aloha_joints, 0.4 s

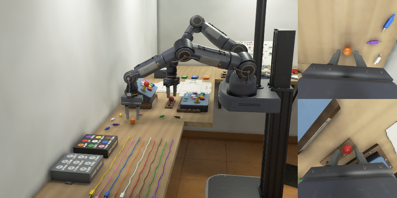R joints 6 53 16 98 -51 43 -99, 482 -144 47, 0 0 -100, -58 -81 0, 50. L joints 15 68 11 51 -34 62 -86, 639 297 41, 0 0 -100, 100 -1 0, 46. Torso joints 568. Base. Camera 220 1979 640, 18 -94 -28, -98 -19 -2
[0.262, 1.182, 0.186, 0.888, -0.591, 1.083, -1.493, 0.41, 0.113, 0.933, 0.274, 1.715, -0.896, 0.758, -1.720, 0.45, 0.568, 0.000, 0.000, 0.000]

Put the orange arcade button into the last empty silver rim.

[0.265, 1.200, 0.183, 0.880, -0.592, 1.073, -1.495, 0.05, 0.110, 0.982, 0.246, 1.703, -0.927, 0.715, -1.699, 0.45, 0.568, 0.000, 0.000, 0.000]
